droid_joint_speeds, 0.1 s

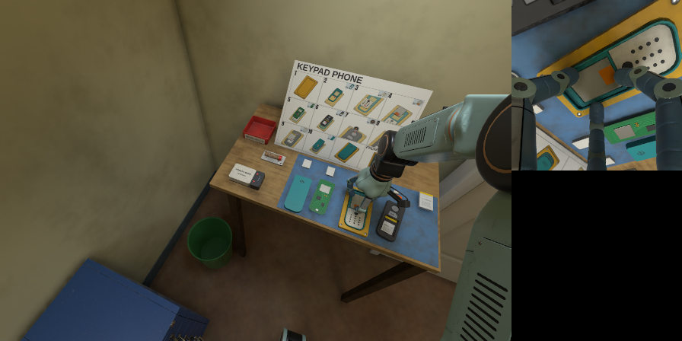R joints -6 36 101 -1 35 -110, 490 52 29, 1 0 -100, -46 89 0, 44, tips 0 -30 147, 25 15 146, -26 15 146. Torso joints 276. Base. Camera 41 235 693, 54 20 -82, 35 -94 0

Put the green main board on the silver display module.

[0.00, -0.05, 0.01, 0.00, 0.04, 0.00, 0.68, 0.000, -0.031, -0.001, 0.038, 0.023, -0.001, -0.030, 0.014, 0.000, 0.000, 0.000, 0.000, 0.00]
